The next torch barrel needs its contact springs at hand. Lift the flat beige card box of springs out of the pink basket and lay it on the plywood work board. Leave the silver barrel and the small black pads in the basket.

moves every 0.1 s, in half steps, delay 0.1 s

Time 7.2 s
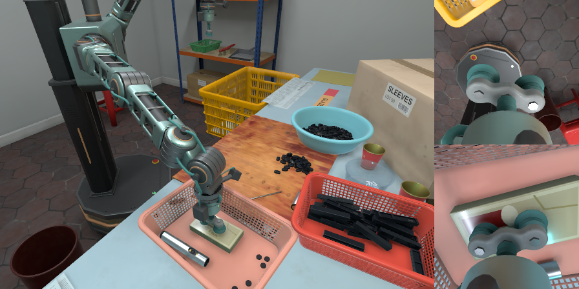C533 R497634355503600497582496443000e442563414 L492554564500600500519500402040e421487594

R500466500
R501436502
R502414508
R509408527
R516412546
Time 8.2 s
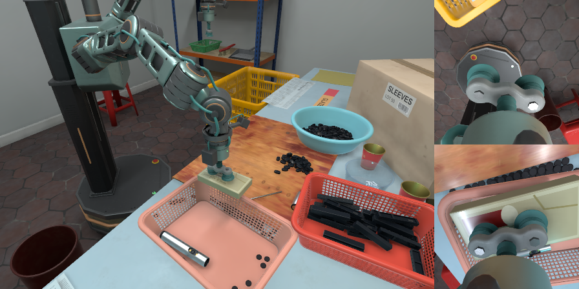C533 R504605377503600497582496443000e456528434 L492554564499600500519500402040e421487594

R535502603
R535512603
R534524599
R531540590
R526554576e531526558
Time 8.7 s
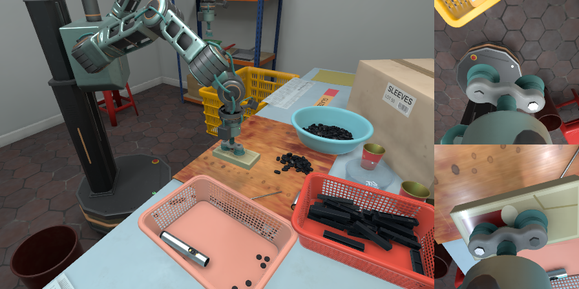C533 R513608404503600497582496443000e466523457 L492554564500600500519500402040e421487594

R519566551
R510572529
R504568513
R503560505
R503548501
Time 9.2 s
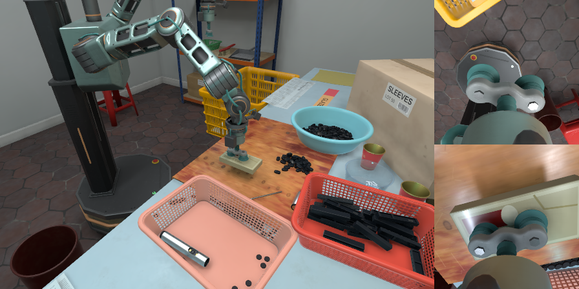C533 R517626414502600497582496443000e471534462 L492554564500600500519500402040e421487594

R500538500
R500526500
R500516500
R499508498
hold
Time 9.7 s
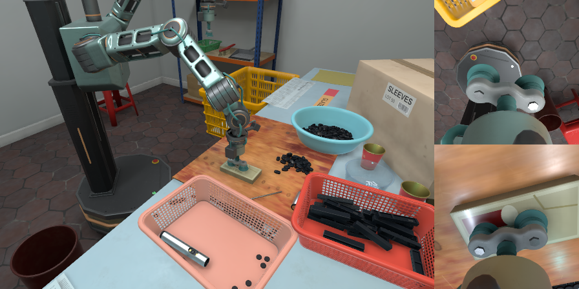C533 R517633414503600497582496443000e471538461 L492554564500600500519500402040e421486594

hold
hold
R500504500500500500530
hold
hold
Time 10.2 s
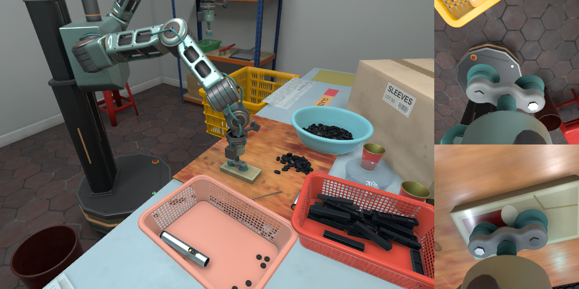C533 R517633414503600497582496443040e471539461 L492554564500600500519500402040e421487594

hold
R499500498
hold
R499492498
R500476500
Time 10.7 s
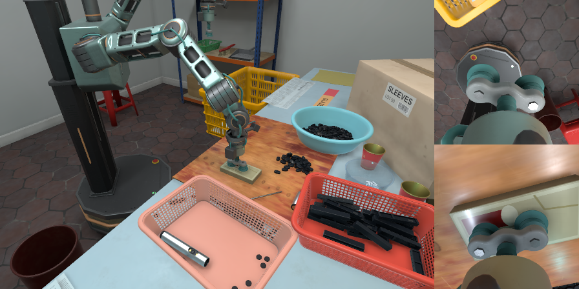C533 R517633414503600497582496443040e471538461 L492554564500600500519500402040e421487594

R500452500
R498426501
R498410501
R500408500
R500422500
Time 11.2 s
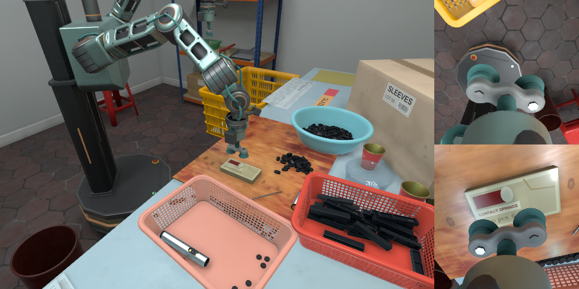C533 R517614414503600497582496443040e468525463 L492554564500600500519500402040e421487594

R500446500
R500468500
hold
hold
R500500500
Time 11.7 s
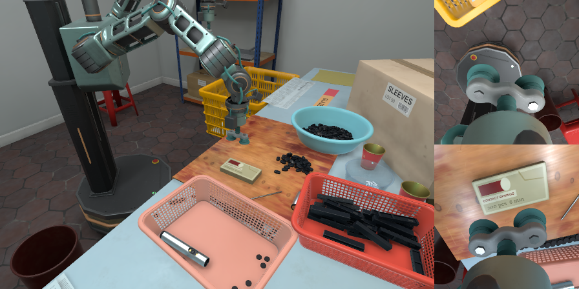C533 R517606414503600497582496443040e466521463 L492554564499600500519500402040e421487594

hold
hold
hold
hold
hold
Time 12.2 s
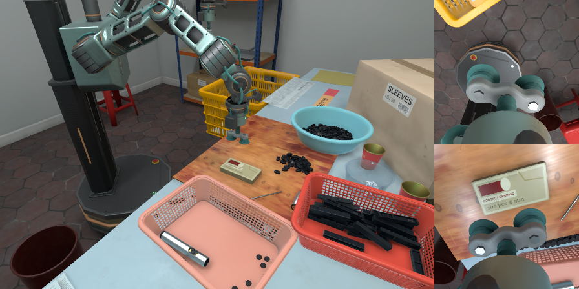C533 R517606414503600497582496443040e466521463 L492554564500600500519500402040e421487594

hold
hold
hold
hold
hold
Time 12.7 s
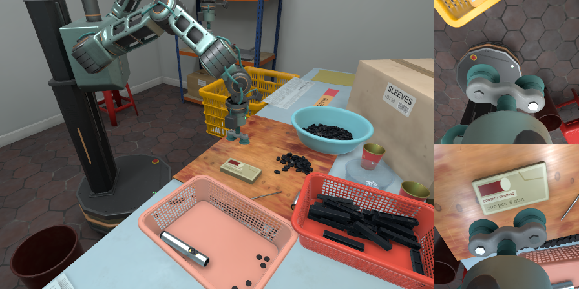C533 R517606414503600497582496443040e466521463 L492554564500600500519500402040e421487594

done
